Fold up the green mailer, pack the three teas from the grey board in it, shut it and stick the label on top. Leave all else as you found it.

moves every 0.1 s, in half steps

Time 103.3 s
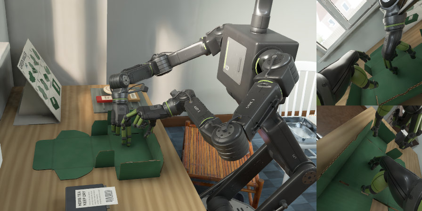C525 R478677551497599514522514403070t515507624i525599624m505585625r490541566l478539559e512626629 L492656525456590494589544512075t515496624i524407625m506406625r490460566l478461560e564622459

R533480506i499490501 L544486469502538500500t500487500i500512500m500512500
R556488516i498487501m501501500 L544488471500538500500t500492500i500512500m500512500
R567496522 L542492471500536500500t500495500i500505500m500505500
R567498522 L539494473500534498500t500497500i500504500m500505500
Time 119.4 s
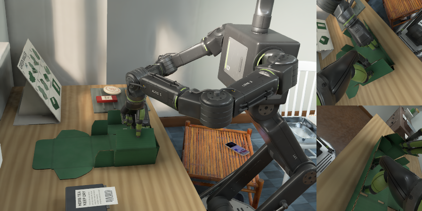C525 R496678555496599510521511403064t515507624i524586626m506587626r490541566l479539559e518631641 L493655518510593464525462411000t516462623i523451625m506451625r490457556l478459551e548600465

hold
Rm499502501
Ri502506499
L501506492504500501500t502480492i497511495m498511494
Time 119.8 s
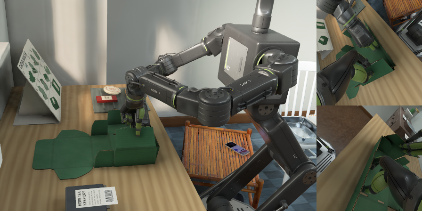C525 R496678555496599510521511403064t515507624i524586626m506587625r490541566l479539559e518631641 L493655519510592463525462411000t516462623i523451625m506451625r490457556l478459551e547600465

Rm499502501 L504504480508500501500t499500500i500501500m500501500
L505502472514500502500t500502500i500498500m499498500
Ri502505500 L507496471518500503500t500503500i500496500m498496500
L507490471519500505500t500509500i500487500m500487500r500501502l500501502
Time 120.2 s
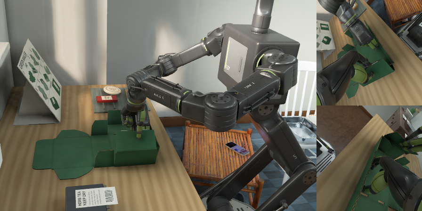C525 R496679555496599510521511403064t515507624i524586625m506587625r490541566l479539559e518631641 L493654515508595470526469408003t516466624i523448625m507448625r490457556l478459551e552601460

Rm499502502 L507484471519500505500t499523500i501471500m500473499r500504503l500501504
L509476471523500506500t499529500i500470500m500472500r500501505l500501503
Ri502506501 L511462472531500508500t499521501i500478500m499477500r500501503l501502503
L511460484527500507500t500507500m499489500r500499505l501502503
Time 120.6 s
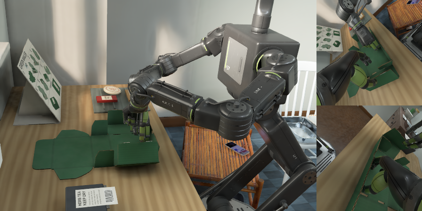C525 R496679555496599510521511403064t515507624i524586625m506586625r490541566l479539559e518631641 L495649509503599488527488404060t515493624i523417625m507419625r490459560l478460555e561603453

Rm499502502 L506472509514498502500l501501503
R503518509510502500500 L501484549500498500500m500499500r500499503e479490513
R501500508510504500500 L498494589489496496500r500500502l500500502e451486534
R499476506510504500500 L500500600485496495500e441486544
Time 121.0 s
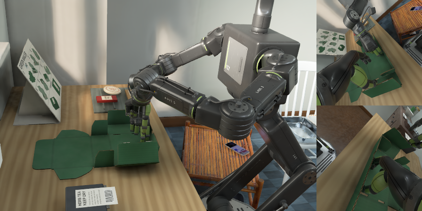C525 R496678555497599512519513403066t515507624i525590626m506588626r490541566l479539559e518630641 L496645518503600491529490405063t515492624i523414626m506414625r490459564l479461558e558601455

R497454504506504501500i500499500m499500501 L509506585489496496500l500500501
R500436500502504500500i499495499m500498499e482468501 L518530560494498499500r500501501
R504430501502504500500i498495499 L522566534
R502424511 L523588520
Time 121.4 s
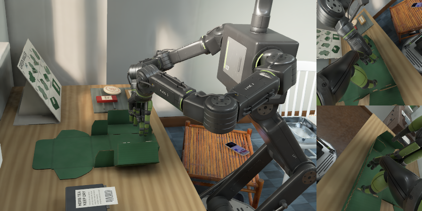C525 R495668558498599516516516403064t515507624i524587625m505586626r490541566l479539559e515625642 L498652531504599485530484406059t515492624i523417626m506420625r490460566l479461559e552603460

R503404515i499499500m501500499 L522596516m500493500
R500404522497498504500 L519594518i500493499m501492500
R503432529491500503500m501509499 L517586509i499490499m502498500
R502470545487508502500m500508499 L515568507i500495499m502499500
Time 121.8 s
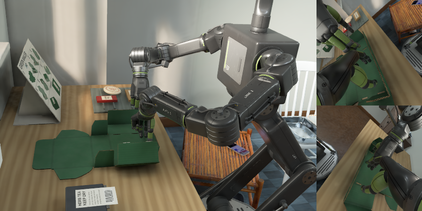C525 R495652563497599514515514402063t515507624i523586625m507585625r490541566l479539559e514619648 L501670534505599487530486406064t515492624i524414625m506412625r490460566l479461559e555613462

R507494550482516499500m500501500 L508550501i500499500m501501500
R511500553476522498500 L504540501i500502500m501502500
R513502551472524497500 L502532500m500502500
R516502550474526499500 L502524498
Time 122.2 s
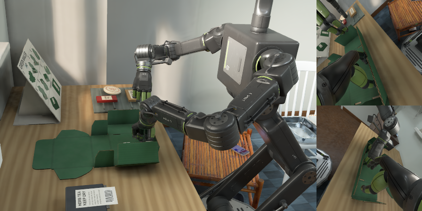C525 R497652574499600497501497400064t515508624i523586625m507586625r490541566l479539559e524620666 L502678535504599486530486406062t515492624i524415625m507415625r490460566l479461559e555617463

R516504548476526500500 L503530494
R516510548476526500500 L503532492m500497501
R520524548477528502500 Li500496501
R524536549479530502500 Li499494502m500494502
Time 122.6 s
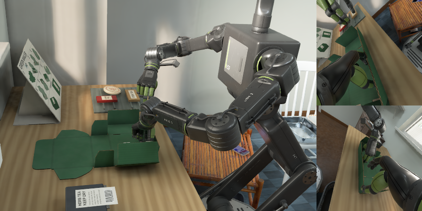C525 R501653582496598481483481403064t515508624i523586625m507586625r490541566l479539559e541617683 L502679535503599489530488405059t515492624i524418624m506418624r490460566l479461559e556618463

R524546547481530505500
R520540534485522505500 L506530489i499492502m500493502
R510520514 Lm500493501
Li499491501m500492501
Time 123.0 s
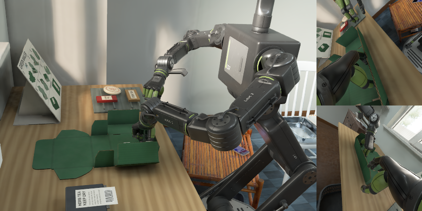C525 R506661591488595471467468411064t515508624i523586625m507586625r490541566l479539559e552610692 L502679535503599489530489405060t515492624i524418626m506417625r490460566l479461559e556618463

R496500497 Li500490500
hold
R498510498498504500500t500506500i500494500m500495500 Li500489500m500494501
R499528496494512501500 Li499489500
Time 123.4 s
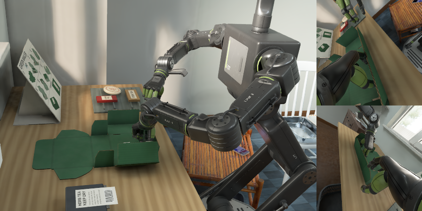C525 R506662591488595471467468411063t515508624i523586625m507586625r490541566l479539559e552610692 L502678535503599490530489405062t515492624i524417626m506414625r490460566l479461559e556618463

R499540494491516503500m500495500 Li499488500
R499542492491516504500t500504500i500496500m500495500
R499544492491518506500t500504500m500498500 Li499487499
R501544492491518504500t501518497i500491499m499492498r500500498l500500498
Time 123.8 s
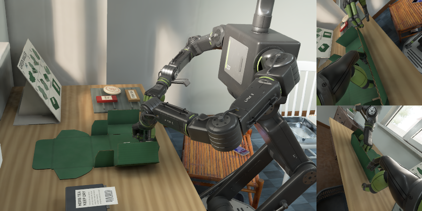C525 R506670589482592466459462417050t515514624i523579625m507579625r490541566l479539559e558619690 L502678535503599490530489405062t515492624i524417626m506414625r490460566l479461559e556618463

R489534492493516503500t500506500i500497500m500497500r500500499l501500500 Li499486499
R470516488498514502500t501516497i499492499m500491498r500500498l501500498
R456504482500516500500t499491501i500504500m500503501r500500501l500500501 Li500486499
R456496474502522500500t499491501i500504501l500500501
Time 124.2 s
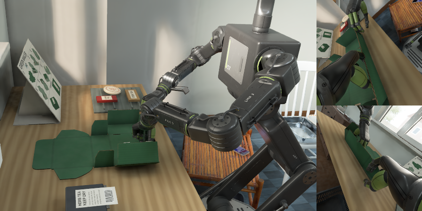C525 R502675587476591465450457425029t516528623i523572625m507572624r490541565l479539558e563631685 L502679535503599489530489405063t515492624i523416625m506413625r490460566l479461559e556618463

R461496471505526497500m500507502 Li500485499
R469492466505530495500m500506501 Lm500496502
R478490464507532495500 Li499484499
R487488459507532493500
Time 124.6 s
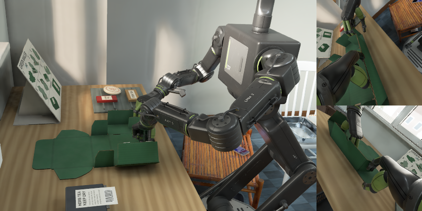C525 R495674580472592474432462437046t515516624i523575626m506579626r490541566l479539559e568648670 L502679535503599489530489405063t515492624i524416625m506413625r490460566l479461559e556618463

R493486458508530491500m500499500e502562409 Lm501497502
R500486455508530491500i501503500m500498500e500552407 Li500484499e491500506
R508486457508530491500 Li500484499
R514486458506528489500i501503499m500498500
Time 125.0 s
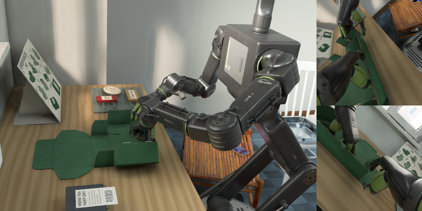C525 R494672573473595484419468451046t515516624i523577626m506579626r490541566l479539559e569660649 L502678535502599489530489405063t515492624i524415626m507413625r490460566l479461559e556617463

R514488468504522491500m500499500 Li499484498
R507494483503510496500 Lm500498501
Ri501501500
hold
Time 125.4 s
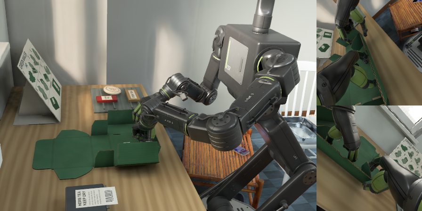C525 R497670568475596489412473462047t515516624i524579625m506577626r490541566l479539559e569663640 L502679535502599490530489405064t515492624i524413625m507413625r490460566l479461559e556617463

Ri501500501 Lm499499502
Ri500499501
Lm499499502
R496504501i500498500 Li500486499
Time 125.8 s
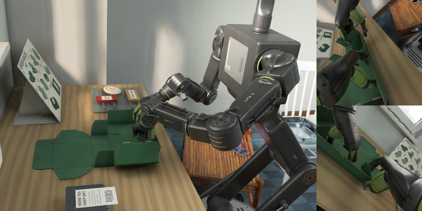C525 R497670568475596489412473461047t515516624i524579626m506577626r490541566l479539559e569663640 L502679535502599490530489405064t515492624i523413625m506413625r490460566l479461559e556617463

R494506501 Lm499499502
hold
Li501487499m499499502
Ri500499500 Lm499500502
hold
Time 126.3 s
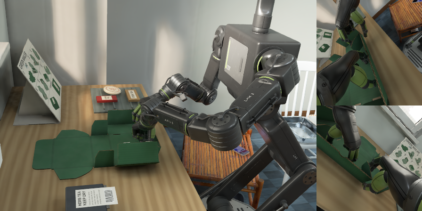C525 R497671568475596489412473461046t515516624i524578626m506577626r490541566l479539559e569663640 L502678535502599490530490405064t515492624i523413625m506413625r490460566l479461559e556617463

Rt500509500i500490500m500490500
R497500493t500512500i500487500m500488500 Li501487499
R498500489t500511500i500487500m500487500
R498498487t500498500i499496500m500494500 Li501487499
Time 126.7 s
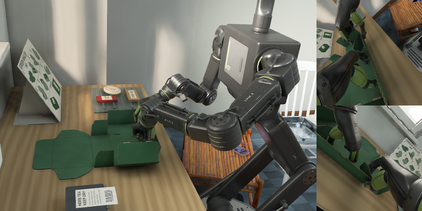C525 R497671567476596489412473461028t514524625i524567626m506566626r490541566l479539559e569663639 L502678535502599490530490405064t515492624i523414625m506414625r490460566l479461559e556617463

R499498486t501504499i499496499m500498499 Li502488499
R499498486t503521494i498490497m499492496r500500498l500500499
R500498488t504534488i498485495m499487494r500500497l500500497
R500498488t503532488i498486495m499488494l501500497
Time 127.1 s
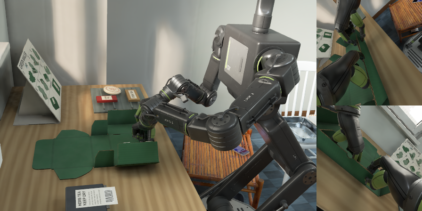C525 R498670564476597490412474461003t515537621i522557623m506554621r490541564l479539557e569663636 L502678535502599490530490405064t515492624i523414625m507414625r490460566l479461559e556617463

R498498487i499488495m500492496r500500497
R499496486t503524489i499487495m500493497r500500497l501501498
R499496482t504524490i499486495m500493498l500500498 Lm499499501
R502496478t504520492i499489497m500494499r500500497l500500498
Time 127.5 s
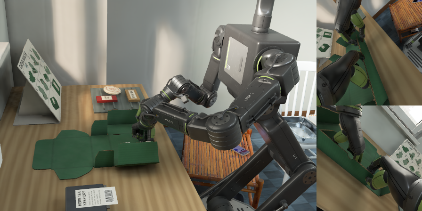C525 R498670564475596491411474462002t513537622i523556624m506552621r490540561l479540555e569664634 L501678535503599489530489405063t515492624i523415626m507415625r490460566l479461559e556617463

R502496476t503515495i499493498m500498500l500500498 Lm498498501
Rt503509497i499497499m500501500r500501497l500501498
Rt505505499i500499500m500503501l500501498
Rt505502500i500501500m500504501r500501498l500501498 Li502487499
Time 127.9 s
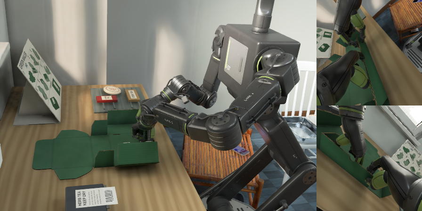C525 R498670561476596490412474461006t514535623i523557625m506554622r490541558l479540552e569664633 L502678535503599490530489405063t515492624i524414625m506414625r490460566l479461559e556617463

Rt503500500
Rt500499501m500504502r499501499l500501500
Ri500498500m500501501r499501501l500500501 Lm499499501
R498490500t500501500i500499500r500500501e487498504
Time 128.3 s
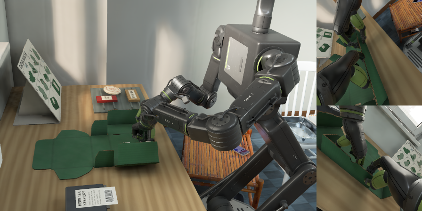C525 R498669560476596489412473461010t514532624i523558625m506557624r490542557l478541552e569664632 L502679535502599490530490405064t515492624i524413625m506413625r490460566l479461559e556617463

R498466502i500501500m500498499r501500500l500499500e460492507 Li502489499
R496448501t501500499i500502500m500501499l500500499e451490499
R496448501t500498499i500504500m500503499r500500499
R494458501500498498500t500493499i500509500m500510500r500499501l501500501
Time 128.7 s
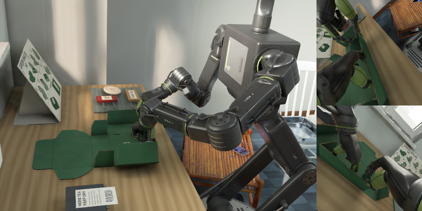C525 R498659560476596489412473461014t515531623i523561625m506559623r491542557l478541551e561663632 L501679535502599490530490405064t515492624i524413625m506414625r490460566l479461559e556617463

R490470500500494498500t500489501i500513501m500514502l500500502 Li502490499
R484480501502488498500m500512502r500499506l501499505
R473486503503480496500l500499504 Li501490500m499500502
R465488502503472494500m500503501l500499502
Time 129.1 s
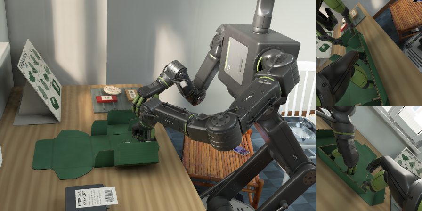C525 R494655561479597488416476451036t515521624i523572626m506572625r491540562l478540556e554660632 L501679535502599490530490405064t515492624i524413625m506414625r490460566l479461559e556617463

R461488501501466492500t500499500r499500502l500500502 Li501490500
R459490503501464492500t500499500r499500502 Li501490500
R457492502503464494500i501501500m500501500
R457494500505464495500r500500502l500500502
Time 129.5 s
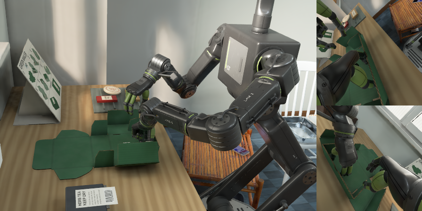C525 R487653561486598486429480432037t515520624i523573626m506573625r490540564l478540558e543654636 L501678535502599490530490405063t515492624i524414626m506415626r490460566l479461559e556617463

R457494500503462496500
R457496500503462496500 Lm499498501
R455498502505464497500l501499501
R455498500506466499500
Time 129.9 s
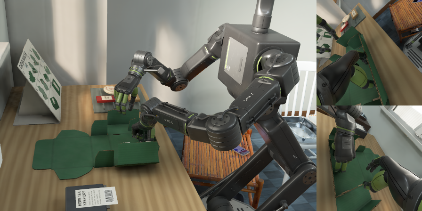C525 R477652561493599487453486413038t515520624i524573626m506574625r490540566l479539560e532647638 L501678535502599490530490405063t515492624i524414626m506415626r490460566l479461559e556617463

R455500500506466501500
R455502500506466503500
R454504498508466503500
R454506498508466503500 Li501490499
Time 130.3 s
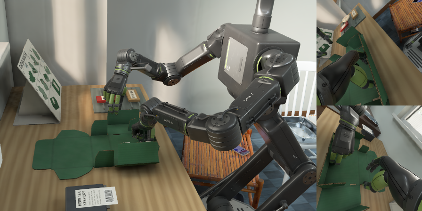C525 R468653560494599491478490403038t515520624i524573626m506574625r490540566l479539560e523639635 L501678535503599490530490405063t515492624i524414626m506414625r490460566l479461559e556617463

R453508500507466505500
R453510500507466507500
R449510499507466507500 Lm499497500
R450512497509466508500 Lm499497501
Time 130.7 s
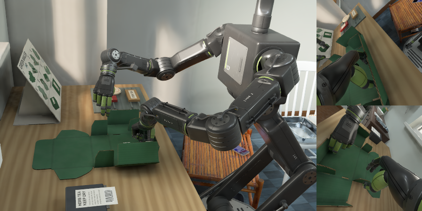C525 R457655560492600495504495400038t515520624i524573626m506574625r490540566l479539560e515631629 L501679535503599490530490405063t515492624i524414625m506414625r490460566l479461559e556617463

R452514497508466510500
R460512499506472509500
R477506502503484505500
hold
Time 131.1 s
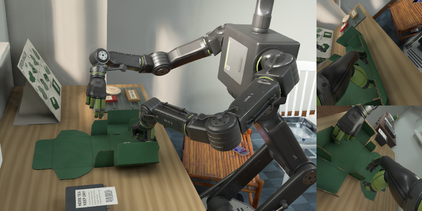C525 R450657560488599497521500402038t515520624i524573626m506574625r490540566l479539560e510622621 L501679535503599490530490405064t515492624i524414625m506414625r490460566l479461559e556617463

Li500491500
hold
hold
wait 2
R502498502 Lm500497502
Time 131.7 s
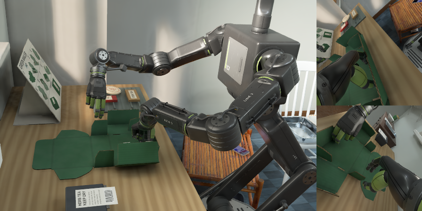C525 R450657560488599497520500402038t515520624i524573626m506574625r490540566l479539560e510622621 L501679535503599490530490405063t515492624i524414625m506414625r490460566l479461559e556617463

hold
hold
Li500491501
R498502500t500503500i500495500m500496500
R500516500500498502500t500505500i500493500m500495500
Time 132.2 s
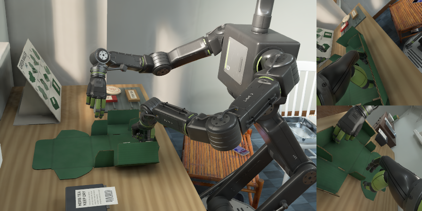C525 R450657560488599497520500402035t515522624i524571626m506572625r490540566l479539560e510622622 L501678535503599490530490405063t515492624i524414626m506414626r490460566l479461559e556617463

R500534498499494504500m500495500
R500544498500494502500t500504500i500493499m500495500
R500542500t500504500i500493499m500495500 Li499491499
R500540502m500495500
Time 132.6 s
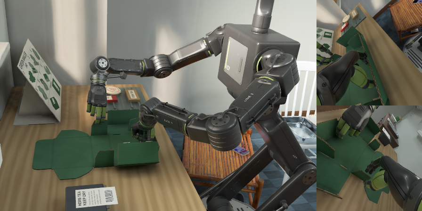C525 R451666560486599497524500403022t515527624i524562625m506565625r490540566l479539560e512625620 L501678535503599490530490405063t515492624i524414626m506414626r490460566l479461559e556617463

R500536502t500504500i500496500m500495500 Lm500497500
R498522502t500504500i500496500m500495500 Li499491498
Rt500504500i500496500m500495500
R500500500t500504500i500496500m500495500
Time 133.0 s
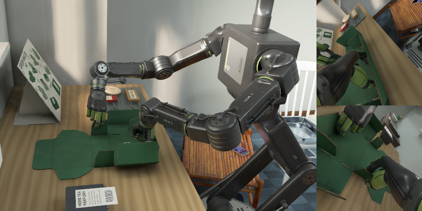C525 R450670560486599497523500403012t515531624i524557625m506559625r490540566l479539560e512626620 L501679535503599490530490405064t515492624i524413625m506414625r490460566l479461559e556617463

Rt500504500i500496500m500495500 Li499492500
Rt500504500i500496500m500495500
Rt500504500i499495500m500495500
Rt500505500m500495500
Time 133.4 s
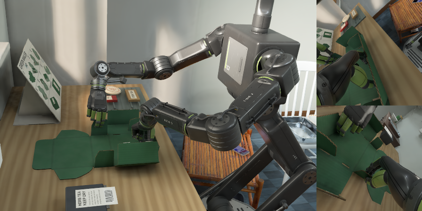C525 R451670560486599497523500403002t515536624i524553626m506553626r490540566l479539560e512626620 L501679535503599490530490405064t515492624i524413625m506414625r490460566l479461559e556617463

Rt500505500 Li499492501m500497502
Rt500505498i499498499m500498498
Rt502521491i497490495m499490494r500500498l500501498 Lm500496502
Rt505535481i496482491m498483489r500500497l501500497 Li499492500
Rt506540476i495479489m498481487l501500497
